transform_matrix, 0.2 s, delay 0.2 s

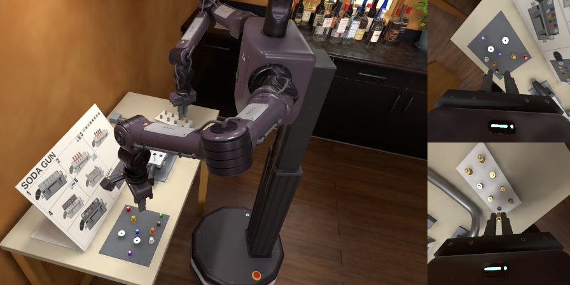R 330 -250 942, 1 0 -100, -87 -49 -1, 11. L 446 320 1017, 0 0 -100, 49 -87 0, 25. Base. Camera 314 929 1812, -9 -75 -66, -100 5 9
right matrix: 0.488 -0.873 0.007 0.330 -0.873 -0.488 0.001 -0.250 0.002 -0.006 -1.000 0.942; gripper: 0.011
left matrix: 0.872 0.490 0.001 0.446 0.490 -0.872 0.001 0.320 0.001 0.000 -1.000 1.017; gripper: 0.025
base: 0.000 0.000 0.000

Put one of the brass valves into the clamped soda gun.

right matrix: 0.488 -0.873 0.004 0.334 -0.873 -0.488 -0.001 -0.232 0.003 -0.003 -1.000 1.010; gripper: 0.000
left matrix: 0.872 0.490 0.001 0.445 0.490 -0.872 0.001 0.320 0.001 0.000 -1.000 1.017
